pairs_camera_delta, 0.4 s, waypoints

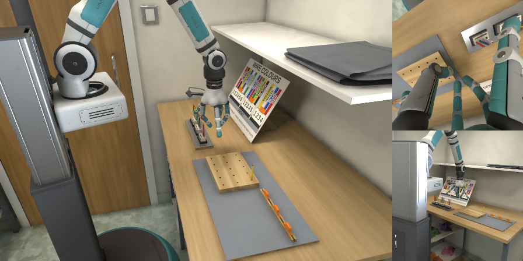R 72 -30 1063, 4 88 48, 92 -22 32, 22, tips 0 -19 147, 109 -35 133, 11 16 147, -12 15 147, -110 -35 132. Base. Camera 630, -4 -88 -48

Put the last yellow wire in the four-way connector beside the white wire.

position x=+78 y=+64 z=-130 rotation rx=+0.1 ry=+8.4 rz=+4.4 grip=+1 thumb thumb_x=+0 thumb_y=+0 thumb_z=+0 index index_x=+4 index_y=-1 index_z=-4 middle middle_x=+0 middle_y=+0 middle_z=+0 ring ring_x=+0 ring_y=+0 ring_z=+0 little little_x=-3 little_y=-1 little_z=-3
